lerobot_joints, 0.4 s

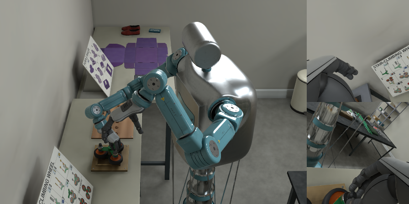R joints 44 27 -46 73 85 -92 -86, 413 -155 96, -7 1 -100, -46 89 4, 10, tips 15 33 124, 24 60 126, 6 56 125. L joints 105 50 -47 91 74 -113 32, 464 328 592, 0 0 -100, -100 0 0, 96, tips 15 12 123, 21 -106 124, 4 -106 125. Torso joints 455. Base. Camera 668 1327 1437, -24 -78 -58, -96 29 0
{"right_j1.pos": 43.9, "right_j2.pos": 27.1, "right_j3.pos": -46.3, "right_j4.pos": 73.2, "right_j5.pos": 84.8, "right_j6.pos": -92.1, "right_j7.pos": -86.5, "right_grip.pos": 11, "right_thumb_x.pos": 15.1, "right_thumb_y.pos": 32.8, "right_thumb_z.pos": 124.3, "right_index_x.pos": 24.3, "right_index_y.pos": 59.8, "right_index_z.pos": 125.6, "right_middle_x.pos": 5.9, "right_middle_y.pos": 56.2, "right_middle_z.pos": 125.2, "left_j1.pos": 105.1, "left_j2.pos": 49.7, "left_j3.pos": -47.1, "left_j4.pos": 91.0, "left_j5.pos": 73.8, "left_j6.pos": -113.5, "left_j7.pos": 32.1, "left_grip.pos": 100, "left_thumb_x.pos": 15.2, "left_thumb_y.pos": 12.0, "left_thumb_z.pos": 123.1, "left_index_x.pos": 21.2, "left_index_y.pos": -105.7, "left_index_z.pos": 124.2, "left_middle_x.pos": 4.1, "left_middle_y.pos": -106.2, "left_middle_z.pos": 125.3, "t1.pos": 455.5, "forward.pos": 0.0, "left.pos": 0.0, "turn_left.pos": 0.0}

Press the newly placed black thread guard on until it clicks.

{"right_j1.pos": 42.9, "right_j2.pos": 29.6, "right_j3.pos": -45.4, "right_j4.pos": 80.5, "right_j5.pos": 84.0, "right_j6.pos": -91.1, "right_j7.pos": -83.4, "right_grip.pos": 18, "right_thumb_x.pos": 15.1, "right_thumb_y.pos": 30.8, "right_thumb_z.pos": 124.3, "right_index_x.pos": 24.3, "right_index_y.pos": 62.7, "right_index_z.pos": 125.5, "right_middle_x.pos": 5.9, "right_middle_y.pos": 63.4, "right_middle_z.pos": 125.2, "left_j1.pos": 105.1, "left_j2.pos": 49.7, "left_j3.pos": -47.1, "left_j4.pos": 91.0, "left_j5.pos": 73.8, "left_j6.pos": -113.5, "left_j7.pos": 32.1, "left_grip.pos": 100, "left_thumb_x.pos": 15.2, "left_thumb_y.pos": 12.0, "left_thumb_z.pos": 123.1, "left_index_x.pos": 21.2, "left_index_y.pos": -105.7, "left_index_z.pos": 124.2, "left_middle_x.pos": 4.1, "left_middle_y.pos": -106.2, "left_middle_z.pos": 125.3, "t1.pos": 455.5, "forward.pos": 0.0, "left.pos": 0.0, "turn_left.pos": 0.0}
